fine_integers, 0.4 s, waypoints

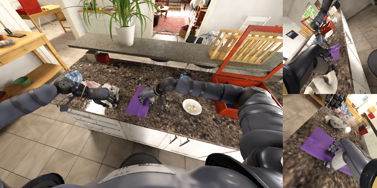R 464 -74 17, 0 0 -100, 43 90 0, 42, tips 15 19 124, 21 75 125, 4 78 125, -13 74 122, -28 77 109. L 419 138 92, -1 -29 -96, 2 96 -29, 20, tips 15 -29 124, 21 -64 125, 4 -64 125, -13 -64 122, -27 -67 109. Base. Head -6 52. Camera 125 -7 546, 62 -6 -78, -10 -100 0
46440,-7438,1745,6867,30612,47,4234,1528,1901,12418,2113,7513,12511,434,7757,12494,-1280,7429,12156,-2765,7660,10908,41887,13787,9248,-285,-31024,4680,2018,1531,-2904,12423,2114,-6423,12525,420,-6420,12521,-1289,-6447,12201,-2735,-6664,10947,0,0,0,-990,9019

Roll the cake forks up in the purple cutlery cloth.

46360,-7720,1728,6867,30613,52,4124,1519,1984,12417,2116,7439,12504,360,7517,12507,-1277,7441,12152,-2760,7684,10901,41899,13769,9269,-284,-31024,4678,2000,1525,-2938,12441,2089,-6490,12533,421,-6414,12524,-1288,-6466,12206,-2731,-6682,10949,-2,0,-1,-935,9019
